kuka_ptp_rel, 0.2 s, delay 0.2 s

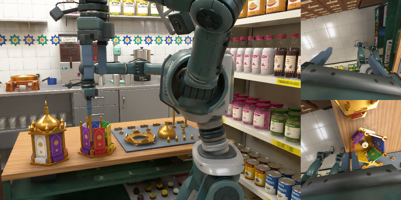R joints 89 45 -87 87 89 -92 17, 519 -253 236, -1 0 -100, 41 -91 -1, 7. L joints 9 124 20 110 133 -102 28, 305 359 484, 0 0 -100, 0 -100 0, 110. Torso joints 442. Base. Camera 127 1002 538, 7 -98 -19, -100 -7 -1

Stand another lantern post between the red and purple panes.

R: PTP_REL {A1 -0.36, A2 0.00, A3 -0.08, A4 -0.01, A5 -0.23, A6 0.35, A7 0.00}
R: GRIP(0.0)
